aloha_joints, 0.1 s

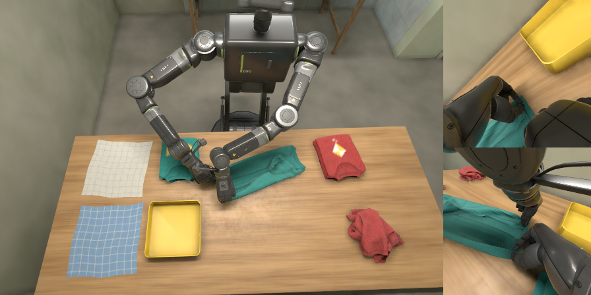R joints 70 58 -88 97 99 -29 11, 487 -178 16, -19 46 -87, 92 40 2, 0, tips 15 39 124, 16 56 125, 7 45 63, -10 43 56, -22 42 51. L joints 76 -18 -89 43 36 -76 76, 586 -133 17, 0 9 -100, -99 -15 -2, 0, tips 16 -39 123, 17 -56 124, 7 -45 63, -10 -43 56, -22 -42 51. Torso joints 268. Base. Camera 836 -125 1074, -42 -2 -91, -3 100 -1
[1.333, -0.310, -1.548, 0.749, 0.623, -1.327, 1.329, 0.00, 0.016, -0.039, 0.123, 0.017, -0.056, 0.124, 0.007, -0.045, 0.063, -0.010, -0.043, 0.056, -0.022, -0.042, 0.051, 1.216, 1.017, -1.543, 1.688, 1.726, -0.515, 0.187, 0.00, 0.015, 0.039, 0.124, 0.016, 0.056, 0.125, 0.007, 0.045, 0.063, -0.010, 0.043, 0.056, -0.022, 0.042, 0.051, 0.268, 0.000, 0.000, 0.000]

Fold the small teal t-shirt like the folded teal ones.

[1.342, -0.277, -1.538, 0.812, 0.621, -1.347, 1.347, 0.00, 0.016, -0.045, 0.121, 0.018, -0.050, 0.122, 0.006, -0.045, 0.063, -0.011, -0.043, 0.056, -0.022, -0.042, 0.051, 1.241, 1.023, -1.553, 1.715, 1.682, -0.527, 0.243, 0.00, 0.016, 0.049, 0.121, 0.017, 0.047, 0.122, 0.007, 0.045, 0.063, -0.010, 0.042, 0.056, -0.022, 0.042, 0.051, 0.268, 0.000, 0.000, 0.000]
